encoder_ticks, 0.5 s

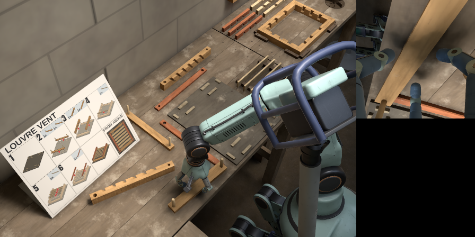R joints -46 4 110 -13 60 63, 303 272 33, -1 -5 -100, 99 -17 0, 67, tips 0 -41 146, 36 21 147, -36 21 147. Torso joints 54. Base. Camera -83 853 1260, 39 -49 -78, -78 -63 0
1520,2092,3301,1897,2729,2762,67,0,-41,146,36,21,147,-36,21,147,54,0,0,2048

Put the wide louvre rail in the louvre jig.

1525,2099,3315,1894,2706,2763,67,0,-41,146,36,20,147,-36,21,147,54,0,0,2048
